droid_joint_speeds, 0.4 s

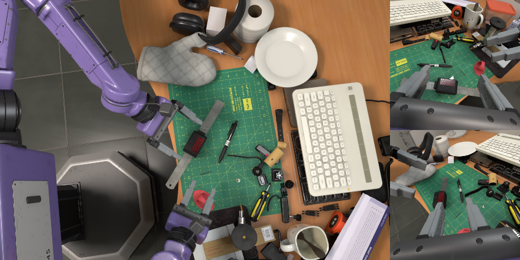R joints 120 31 42 125 -17 23 114, 469 26 147, 45 73 -52, 85 -53 0, 42. L joints 140 79 22 142 33 30 42, 448 164 155, 62 -51 -60, -63 -77 0, 94. Torso joints 691. Camera 458 50 1015, 2 15 -99, 99 -14 0

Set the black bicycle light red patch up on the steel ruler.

done
